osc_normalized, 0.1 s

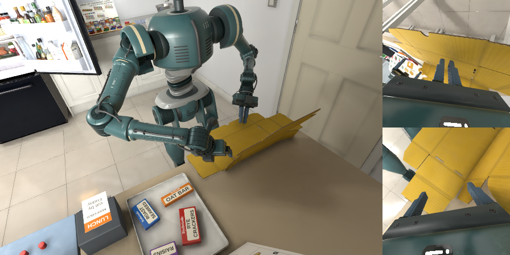R 422 -119 928, -25 49 -83, 71 68 19, 98. L 298 131 894, 49 -54 -69, 47 83 -31, 10. Base. Camera 866 -446 1513, -69 36 -63, 52 85 -8

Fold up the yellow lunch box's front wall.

[-0.023, 0.047, -0.014, -0.079, -0.090, 0.117, -0.89, -0.090, 0.039, -0.018, -0.066, 0.041, 0.046, 1.00, 0.000, 0.000, 0.000]
